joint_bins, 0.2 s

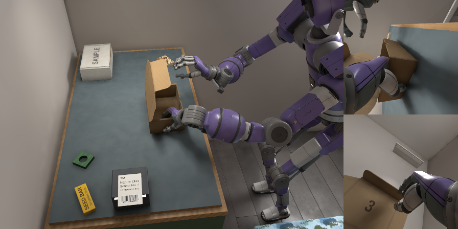R joints 61 27 -53 106 -70 -52 93, 625 -62 1063, 98 3 -18, 18 1 98, 27, tips 15 26 124, 21 67 125, 4 68 125, -12 68 122. L joints 80 19 -30 62 70 -65 -95, 697 105 901, 61 -5 -79, 8 100 -1, 3, tips 16 -35 123, 20 -53 125, 5 -53 125, -14 -52 122. Torso joints 416. Base. Camera 772 963 1796, -9 -72 -69, -99 12 0

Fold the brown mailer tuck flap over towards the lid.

128 128 128 128 128 128 128 72 128 128 128 128 128 128 128 128 128 128 128 128 128 128 128 128 128 128 128 0 128 128 128 128 128 128 128 128 128 128 128 128 128 128 128 128
